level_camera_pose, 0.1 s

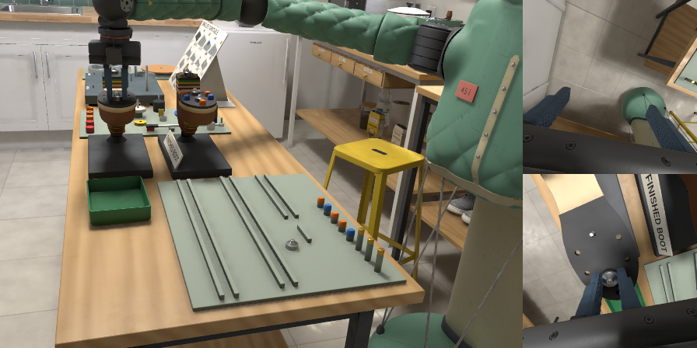R -317 309 1166, 0 100 0, 98 0 17, 22. L 415 149 461, 0 100 0, -45 0 89, 110. Base. Camera 1306, 3 39 92, 100 -7 0
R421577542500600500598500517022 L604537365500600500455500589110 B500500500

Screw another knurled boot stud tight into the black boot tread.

R421577541500600500597500476013
